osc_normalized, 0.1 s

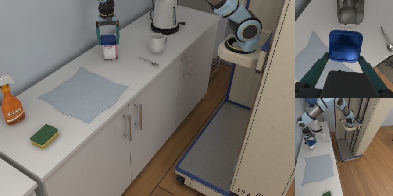R 428 -692 162, 0 0 -100, -67 74 0, 78. Camera 1472 212 934, -65 -42 -63, -55 84 1

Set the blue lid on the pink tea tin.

[-0.098, -0.075, 0.023, -0.001, 0.001, 0.048, -0.89]
